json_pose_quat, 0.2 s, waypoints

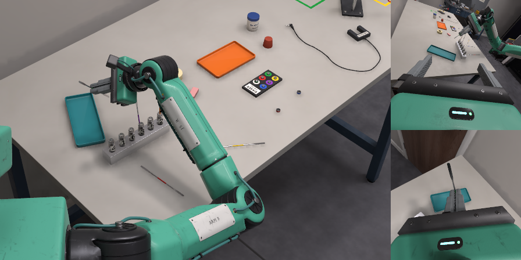R 672 -184 177, 37 75 -54, 85 -4 52, 2. L 606 130 226, 26 -93 -27, -93 -31 17, 110. Camera -580 -295 1275, 70 -8 -71, -8 -100 3
{"right": {"position": [0.672, -0.184, 0.177], "rotation": [0.105, -0.551, -0.684, -0.466], "gripper": 0.002}, "left": {"position": [0.606, 0.130, 0.226], "rotation": [0.407, 0.675, -0.423, 0.448], "gripper": 0.110}}

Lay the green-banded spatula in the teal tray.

{"right": {"position": [0.682, -0.175, 0.178], "rotation": [0.086, -0.504, -0.739, -0.438], "gripper": 0.000}, "left": {"rotation": [0.407, 0.674, -0.423, 0.448]}}
